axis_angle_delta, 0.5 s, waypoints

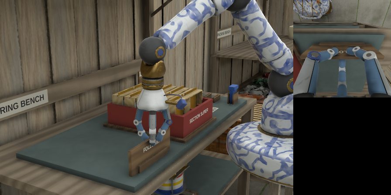R 331 402 954, 1 0 -100, 50 86 0, 25, tips 0 -20 147, 18 11 146, -18 11 147. Base. Camera -204 1318 1373, 50 -82 -27, -86 -51 -1

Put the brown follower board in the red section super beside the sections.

position: 0.0 -0.1 -0.1; gripper: 0.0; thumb: 0.0 1.0 0.0; index: -0.7 -0.4 0.0; middle: 0.7 -0.4 0.0
base: 0.0 0.0 0.0
